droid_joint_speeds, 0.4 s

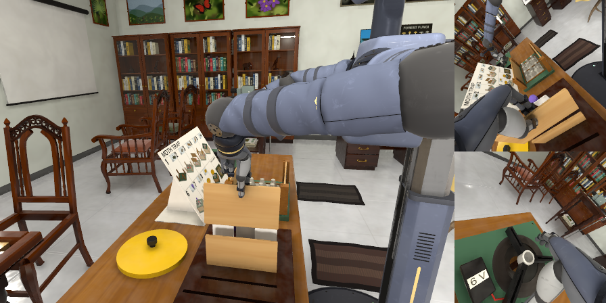R joints 84 32 -123 51 -114 51 -89, 699 -403 82, 0 1 -100, 64 -77 -1, 96, tips 15 -32 111, 21 125 111, 4 125 113, -12 126 109, -30 121 88. L joints 77 94 -89 121 118 -59 -65, 351 329 220, 0 0 -100, -17 98 0, 1, tips 15 -38 124, 23 -55 126, 6 -55 125, -10 -42 56, -22 -41 51. Torso joints 740. Base. Camera 167 881 501, 35 -89 -30, -93 -36 -2

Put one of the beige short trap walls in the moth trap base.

[-0.02, -0.01, 0.00, -0.02, 0.00, -0.02, 0.01, 0.00, 0.000, 0.000, 0.000, 0.000, 0.000, 0.000, 0.000, 0.000, 0.000, 0.000, 0.000, 0.000, 0.000, 0.000, 0.000, 0.18, -0.47, -0.06, 0.28, -0.40, 0.20, 0.84, 1.00, 0.000, 0.000, 0.000, 0.000, 0.000, 0.000, 0.000, 0.000, 0.000, 0.000, 0.000, 0.000, 0.000, 0.000, 0.000, 0.010, 0.000, 0.000, 0.000]
